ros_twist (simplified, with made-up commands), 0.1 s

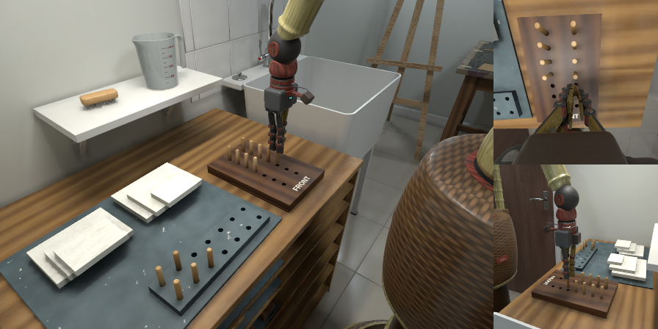R 567 24 845, -1 1 -100, 18 -98 -1, 9. Base. Camera 42 613 1310, 62 -55 -56, -67 -75 -1

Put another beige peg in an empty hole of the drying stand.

twist: {linear: {x: -0.001, y: 0.007, z: -0.030}, angular: {x: 0.00, y: 0.00, z: 0.00}}
gripper: {position: 0.000}
cmd_vel: {linear: {x: 0.000, y: 0.000}, angular: {z: 0.00}}
